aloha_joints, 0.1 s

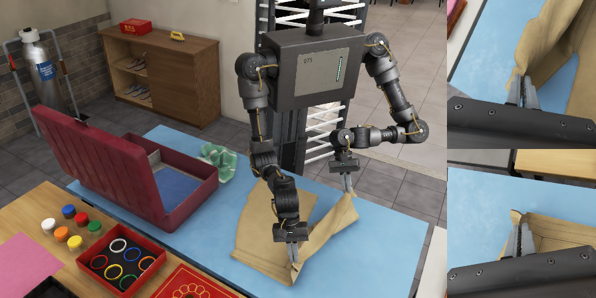R joints 16 -2 6 96 16 -88 6, 581 -304 117, 41 0 -91, -43 -88 -19, 4. L joints 37 20 -94 123 0 -98 51, 368 37 135, 57 -9 -81, -60 -73 -34, 6. Torso joints 895. Base. Camera 1232 -728 1104, -78 23 -58, 31 95 -3
[0.644, 0.357, -1.642, 2.150, -0.005, -1.706, 0.889, 0.05, 0.277, -0.029, 0.100, 1.674, 0.280, -1.531, 0.106, 0.04, 0.895, 0.000, 0.000, 0.000]

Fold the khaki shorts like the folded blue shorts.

[0.634, 0.299, -1.684, 2.188, -0.024, -1.758, 0.957, 0.06, 0.240, -0.049, 0.174, 1.756, 0.256, -1.566, 0.048, 0.00, 0.895, 0.000, 0.000, 0.000]
